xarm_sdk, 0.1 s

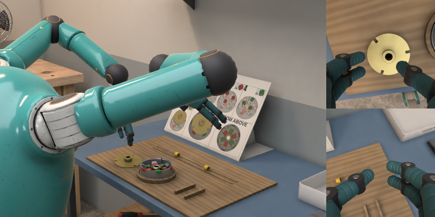R 542 -204 237, 66 -25 -71, -32 -95 3, 17, tips 0 -18 145, 12 16 146, -12 17 146. L 469 147 101, 21 10 -97, -28 -95 -16, 42, tips 0 30 146, 12 -29 147, -12 -29 147. Base. Camera -402 -1140 674, 60 75 -29, 78 -62 0
right.set_servo_cartesian([541.9, -204.0, 237.3, 177.4, -44.8, -16.6])
right.set_gripper_position(114)
right.move_thumb(0.0, -17.7, 145.1)
right.move_index(11.5, 16.0, 146.3)
right.move_middle(-11.5, 16.8, 146.4)
left.set_servo_cartesian([469.1, 147.4, 101.2, -170.7, -10.1, -17.9])
left.set_gripper_position(283)
left.move_thumb(0.0, 30.2, 145.7)
left.move_index(11.5, -28.9, 146.7)
left.move_middle(-11.5, -28.7, 146.8)
base.move(0.0, 0.0, 0.0)

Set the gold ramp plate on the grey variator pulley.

right.set_servo_cartesian([556.7, -250.6, 261.0, 178.8, -50.3, -14.2])
right.set_gripper_position(116)
right.move_thumb(0.0, -17.4, 145.0)
right.move_index(11.5, 15.5, 146.3)
right.move_middle(-11.5, 16.9, 146.3)
left.set_servo_cartesian([464.1, 139.6, 71.1, -171.3, -3.9, -21.3])
left.set_gripper_position(282)
left.move_thumb(0.0, 29.6, 145.6)
left.move_index(11.5, -29.0, 146.7)
left.move_middle(-11.5, -28.8, 146.8)
base.move(-0.1, 0.0, 0.0)
